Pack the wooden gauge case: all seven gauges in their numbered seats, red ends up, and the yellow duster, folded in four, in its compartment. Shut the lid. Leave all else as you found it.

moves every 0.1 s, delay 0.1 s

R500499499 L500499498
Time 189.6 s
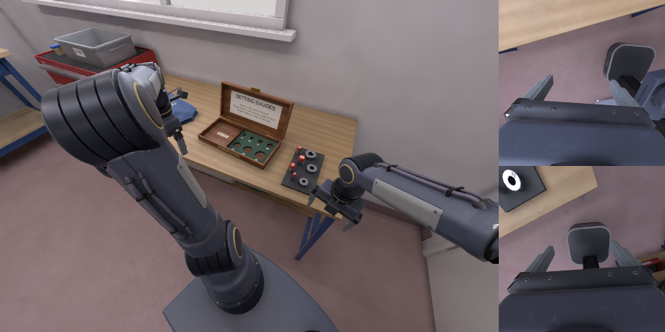C550 R557639312500600500572500430110e576544245 L430615368500600500572500430110e454535296 E544550

E490499
E465497
E432493
E403491
E388489
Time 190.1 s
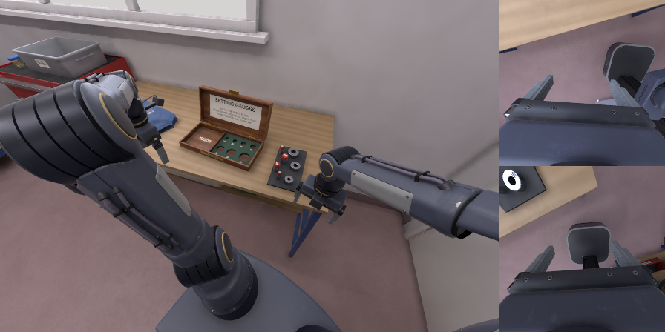C549 R543639321500600500582500443110e573544258 L409615355500600500582500443110e444536288 E535550

E394490
E420492
hold
hold
hold
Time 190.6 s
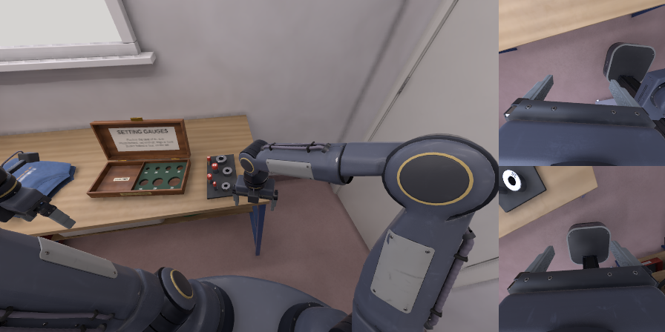C547 R499640332500600500599500484110e553545288 L364616305500600500599500484110e425537260 E509547

hold
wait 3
B502501504
B511504515
R501500499 B523510532
B533515548
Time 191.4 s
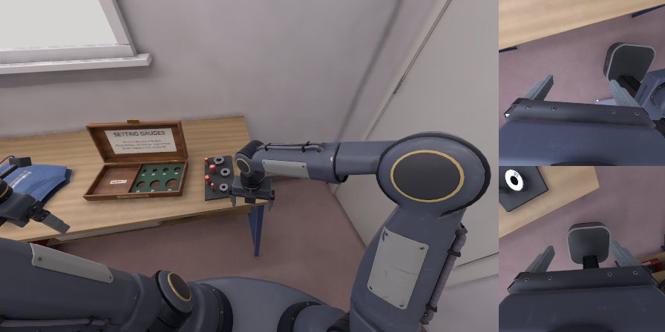C547 R497640333500600500599500486110e552545290 L362616303500600500599500486110e424537260 E508547

B541519560
B544521566
B544521566
B539519558
B531514545
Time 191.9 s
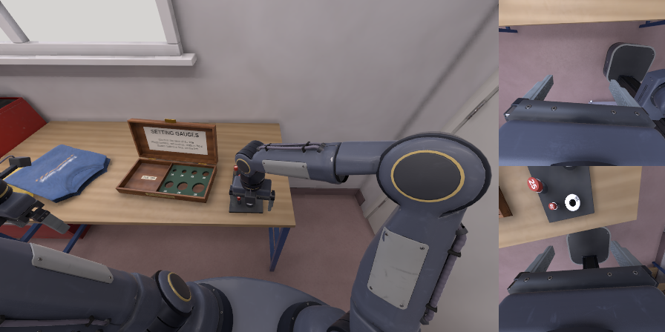C547 R498640332500600500599500486110e552545289 L363616303500600500599500486110e424537259 E508547

B519509528
hold
hold
L501499499
hold
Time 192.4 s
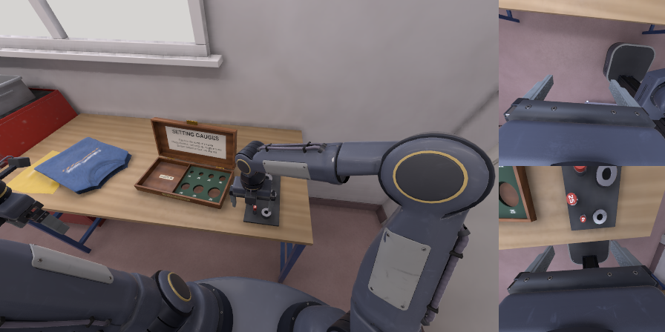C547 R498640332500600500599500486110e553545289 L363616302500600500599500486110e425537259 E508547

hold
hold
hold
R513497497 L512502502500500500460
R526495496 L525505506500501500460
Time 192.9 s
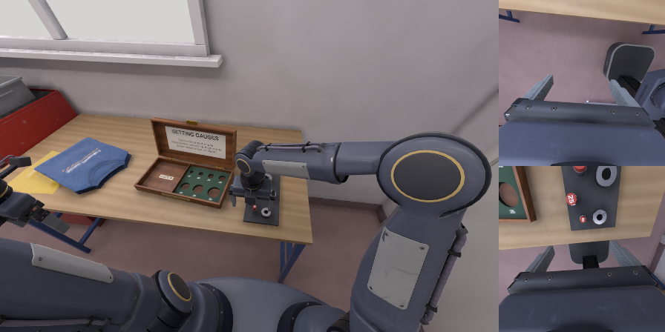C547 R498640332500600500599500486110e552545289 L363616303500600500599500486110e424537259 E508547

R540493494 L539507510500501500460
R548492493 L547509511
R552491493 L551511513501501500500
R555490492 L553511514
R554490492 L552511513500501500460
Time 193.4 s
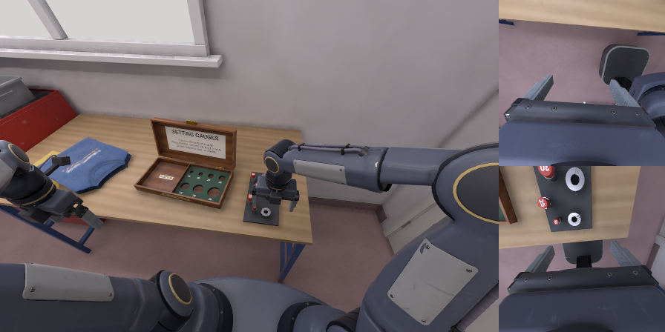C547 R518637330500600500599500486110e565541279 L382621309500600500599500484106e429536251 E508547

R554491492 L552511513500502500460
R555491492 L553511514500502499460
R554491492 L551511514500501499469
R554490492 L552512514
R554490492 L553512514501501500500
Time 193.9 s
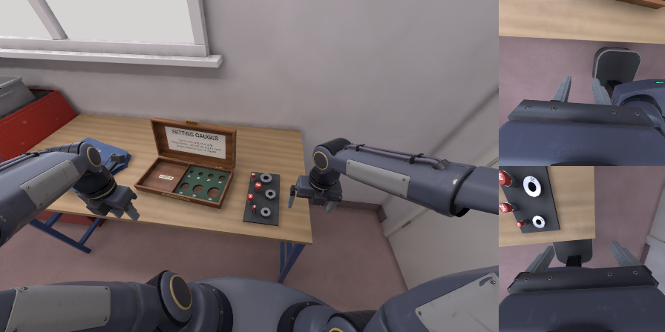C547 R546632326500600500599500486110e575539262 L409627316500600499598500482034e429536248 E508547

R552491492 L552511514
R550491493 L552511514500502499500
R540493495 L552511514
R528495496 L552512514500501499500
R514497497 L551512514501501499500
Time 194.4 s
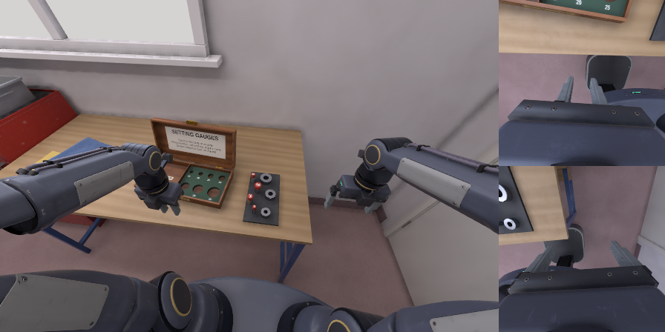C547 R572628322500600500599500486110e578539250 L437633324499600499598501480032e422537257 E508547

L551512514
L552511515501501500500
L552511515500502500500
L552512514e504515556
L551512514
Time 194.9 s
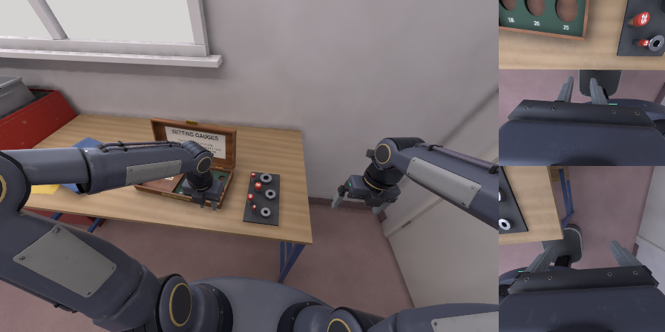C547 R576627322500600500599500486110e578538249 L464640332499600500597501478032e419542282 E508547

L553512514501501499500
L552512514
L547516513
L543520512500501500500
L532521509
